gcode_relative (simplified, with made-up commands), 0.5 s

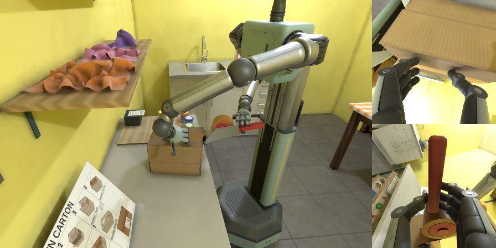R 281 150 253, 63 78 2, 11 -11 99, 16, tips 0 -18 145, 23 18 147, 0 16 146, -23 13 146. L 588 69 218, -46 -56 -69, 86 -47 -19, 59, tips 0 38 145, 23 -38 147, 0 -38 147, -23 -38 147. Base. Camera 870 862 786, -33 -80 -50, -92 38 -1

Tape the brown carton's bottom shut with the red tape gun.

T1 G91 G1 X3.4 Y-1.9 Z-6.3 A0.5 B-0.1 C0.0 S1.2
T1 M100 (index) 0.0 -2.2 -1.6
T1 M100 (ring) 0.0 1.0 0.2
T2 G91 G1 X-0.3 Y0.2 Z0.2 A0.0 B0.0 C0.0 S70.6
T2 M100 (thumb) 0.0 -0.5 -1.1
